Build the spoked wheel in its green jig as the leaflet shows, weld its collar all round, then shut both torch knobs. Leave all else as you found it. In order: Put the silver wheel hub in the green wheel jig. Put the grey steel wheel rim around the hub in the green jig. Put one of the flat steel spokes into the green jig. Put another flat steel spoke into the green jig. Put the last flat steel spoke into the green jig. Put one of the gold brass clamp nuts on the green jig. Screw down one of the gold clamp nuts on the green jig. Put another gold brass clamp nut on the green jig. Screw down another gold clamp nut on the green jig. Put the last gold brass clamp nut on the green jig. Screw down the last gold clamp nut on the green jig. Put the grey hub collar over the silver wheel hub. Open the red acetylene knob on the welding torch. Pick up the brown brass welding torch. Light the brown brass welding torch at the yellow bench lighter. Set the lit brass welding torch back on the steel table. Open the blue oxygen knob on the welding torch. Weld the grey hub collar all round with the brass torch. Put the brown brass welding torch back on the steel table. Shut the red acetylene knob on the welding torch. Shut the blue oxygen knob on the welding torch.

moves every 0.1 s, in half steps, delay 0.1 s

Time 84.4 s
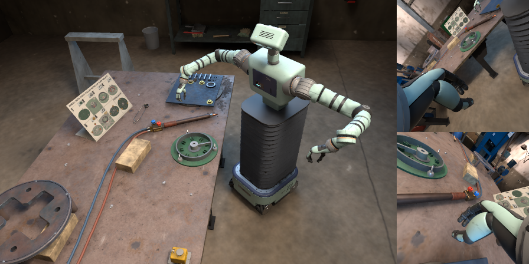C543 R453818689510599496426505433020t513523604i518555605m503556605e527769749 L625785495500600500598500479019t513476604i518444606m503445605e691755543

R512498610503530502500
R516498608502530501500e563502521
R523500608503530499500e565504518
R533500605504528501500
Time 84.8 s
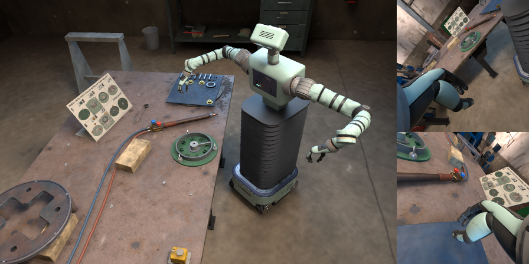C543 R456818713508600495413505452020t513523604i518555605m503556605e542769754 L625785495500600500598500479019t513476604i518444606m503445605e691756543

R543500600503528502500
R555500593503530502500
R565500590504530501500
R570500586504530501500
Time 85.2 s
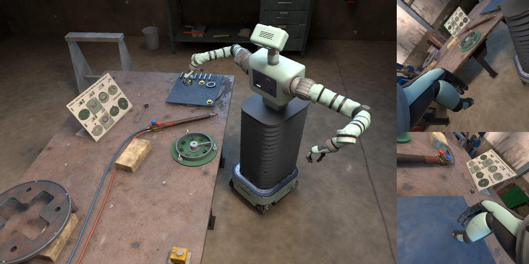C543 R467818735505600496404504472020t513523604i518555605m503556605e560767757 L625785495500600500598500479019t513476604i518444606m503445605e691756543

R570498582503530502500e588514488
R570498582503530502500e585534475
R570500582503528502500e576542467
R570502582503528502500e567536466
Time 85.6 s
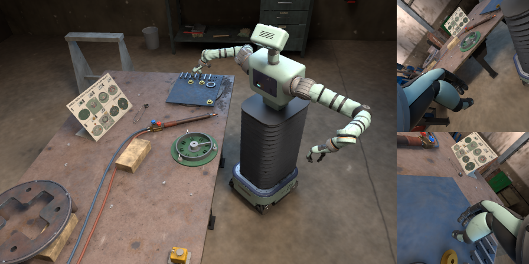C543 R483818754502600497400502495020t513523604i518555605m503556605e579773752 L625785495500600500598500479019t513476604i518444606m503445605e691756543

R566502577504528501500e555534465
R559502567503524499500e542526470
R548502554502520501500
R536500544502516501500
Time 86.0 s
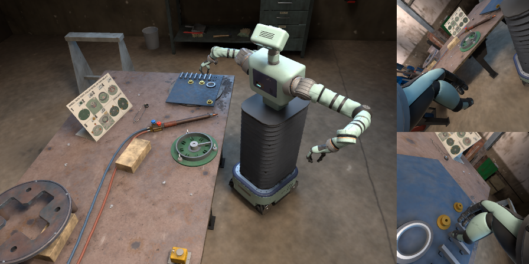C543 R497818770500600499401501515020t513523604i518555605m503556605e589778745 L625785495500600500598500479019t513476604i518444606m503445605e691756543

R530502535502512501500
R521504526503508499500
R515504517
R506504509
